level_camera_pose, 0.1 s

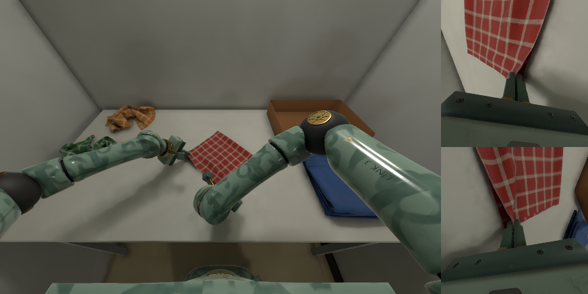R 56 525 229, 36 81 47, 56 -59 58, 2. L -153 525 416, 41 80 44, -54 60 -59, 2. Base. Head 0 49. Camera 552, 0 75 66, 100 0 0
R514631307536581547556441558002 L462631354541580544446560441002 B500500500 E500500

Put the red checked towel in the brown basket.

R514631307537580546555441559001 L462631354541580544446560441001
